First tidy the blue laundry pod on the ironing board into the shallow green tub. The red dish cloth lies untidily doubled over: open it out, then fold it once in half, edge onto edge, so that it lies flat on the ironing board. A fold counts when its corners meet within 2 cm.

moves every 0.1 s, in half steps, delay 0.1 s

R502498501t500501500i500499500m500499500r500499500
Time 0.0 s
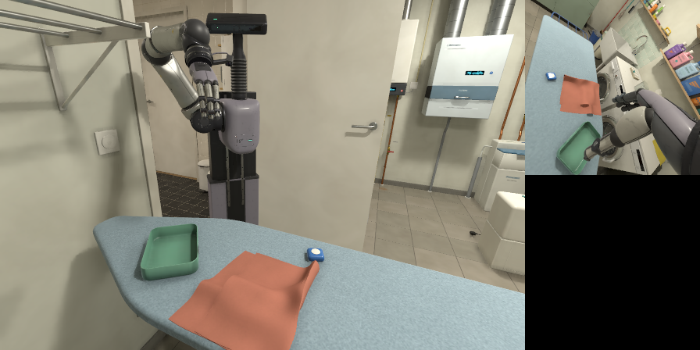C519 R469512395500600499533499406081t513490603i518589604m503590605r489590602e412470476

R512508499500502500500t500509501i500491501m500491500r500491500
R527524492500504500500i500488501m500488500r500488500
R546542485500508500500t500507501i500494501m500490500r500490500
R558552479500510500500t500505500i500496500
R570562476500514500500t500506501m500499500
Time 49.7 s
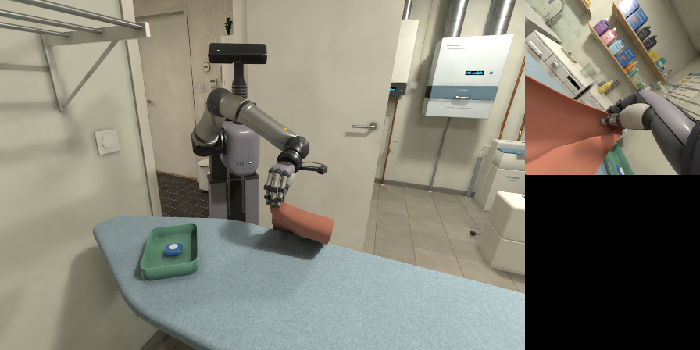C519 R507559377476582447466442426000t515536606i517548607m505542606r490538602e466509456

hold
hold
hold
hold
hold
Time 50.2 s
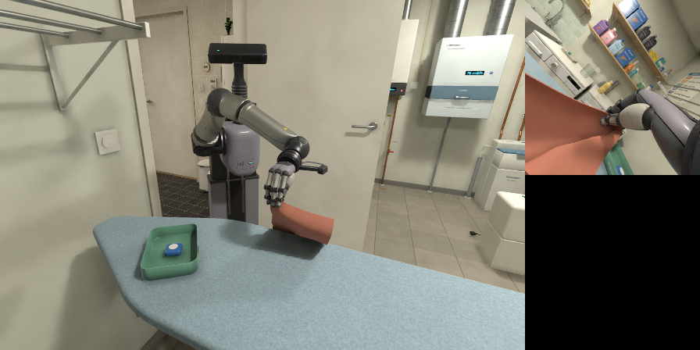C519 R507559377476582447466442426000t515536606i517548607m505542606r490538602e466509456

hold
hold
hold
hold
hold
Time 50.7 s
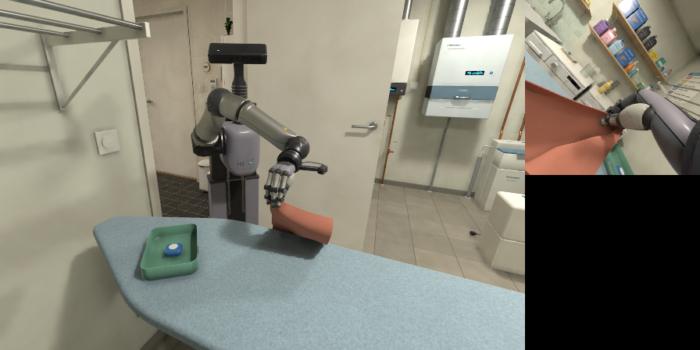C519 R507559377476582447466442426000t515536606i517548607m505542606r490538602e466509456

hold
hold
R501492510500494500500
R501486518500486500500
R502478529500478500500
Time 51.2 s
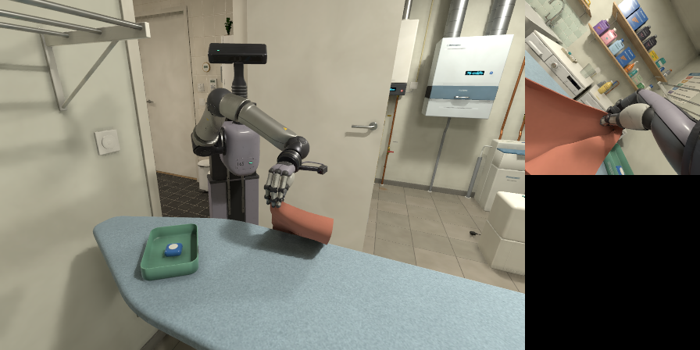C519 R507559377476582447466442426000t515536606i517548607m505542606r490538602e466509456

R502474535500474500500
R503470539500472500500
R504470543500470500500
R504468544500468500500
R504468544500466500500
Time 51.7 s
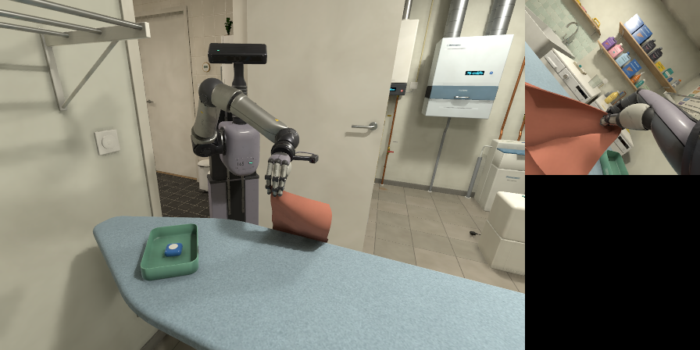C519 R508554383486582444480442421000t515536606i517548607m505543606r490538602e458501460

R504468544500466500500e442472521
R504468543500468500500
R503468541500468500500
R504470536500470500500
R503472532500474500500
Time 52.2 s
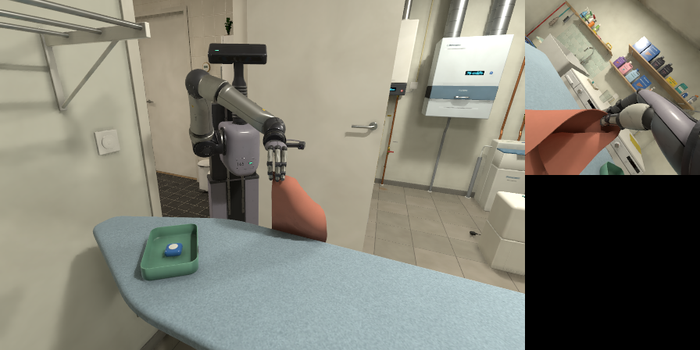C519 R510548391499582442498442419000t515536606i517548607m505543607r490538602e446495465

R504476528500478500500
R503484518500484500500
R503492510
hold
hold
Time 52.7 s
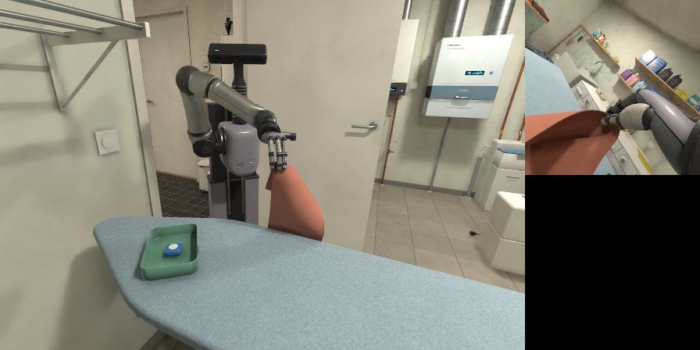C519 R511543397509581443512442419000t514536606i517548607m505543607r490538602e439493468

hold
R501498502
hold
hold
hold
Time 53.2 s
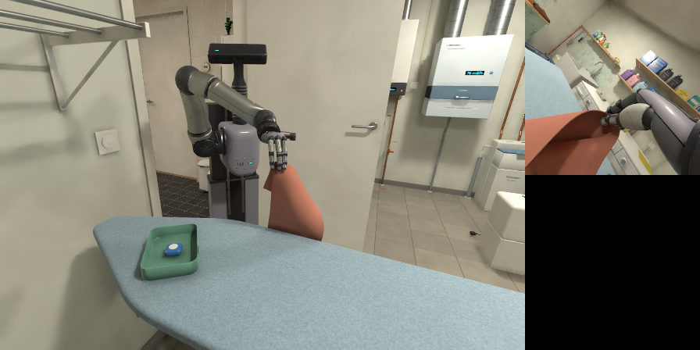C519 R511543397509581443512442419000t514536606i517548607m505543607r490538602e439493468

hold
hold
hold
hold
hold
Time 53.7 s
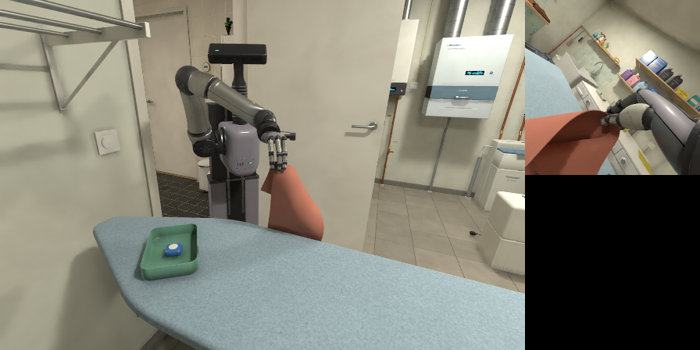C519 R511543397509581443512442419000t514536606i517548607m505543607r490538602e439493468

hold
hold
hold
hold
hold
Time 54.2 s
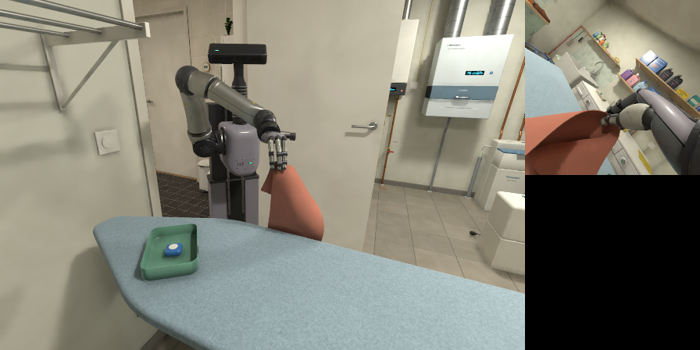C519 R511543397509581443512442419000t514536606i517548607m505543607r490538602e439493468

hold
hold
hold
hold
hold
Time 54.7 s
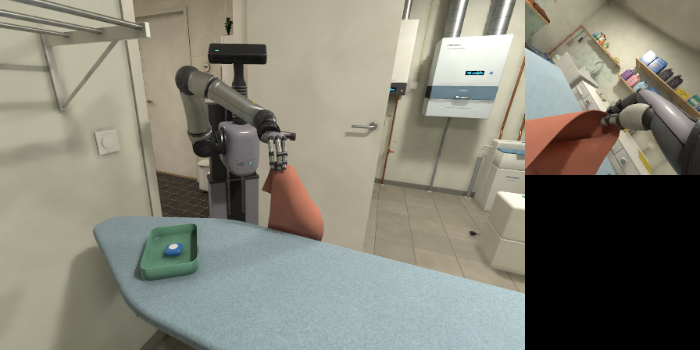C519 R511543397509581443512442419000t514536606i517548607m505543607r490538602e439493468

hold
hold
R505504490500506500500
R511510480500510500500
R514514469500514500500
